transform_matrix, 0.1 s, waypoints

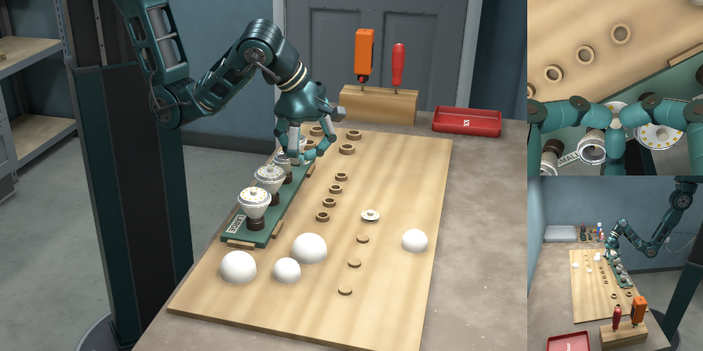R 378 212 108, 2 0 -100, -23 -97 0, 9, tips 0 -12 136, 11 7 136, -11 6 136. Base. Camera 1313 -286 642, -81 36 -47, 42 91 -3
matrix: 0.974 -0.228 0.016 0.378 -0.228 -0.974 -0.002 0.212 0.016 -0.001 -1.000 0.108; gripper: 0.009; thumb: 0.000 -0.012 0.136; index: 0.011 0.007 0.136; middle: -0.011 0.006 0.136
base: 0.000 0.000 0.000

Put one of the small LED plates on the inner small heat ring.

matrix: 0.988 -0.154 0.005 0.348 -0.154 -0.988 -0.005 0.215 0.005 0.004 -1.000 0.107; gripper: 0.004; thumb: 0.000 -0.012 0.135; index: 0.010 0.006 0.135; middle: -0.008 0.005 0.134
base: -0.001 0.000 0.000
